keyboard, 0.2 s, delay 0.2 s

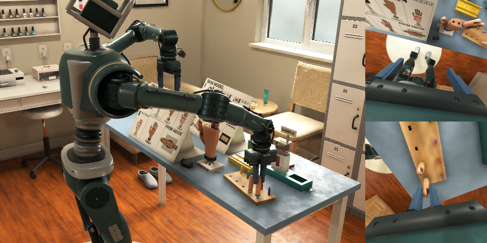R 286 712 1323, 1 100 -2, 93 0 37, 17. L -54 450 1621, 0 100 0, 59 0 -81, 110. Base. Camera 806, 0 35 94, 100 -1 0

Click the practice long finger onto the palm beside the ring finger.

R> r42 e14 x17
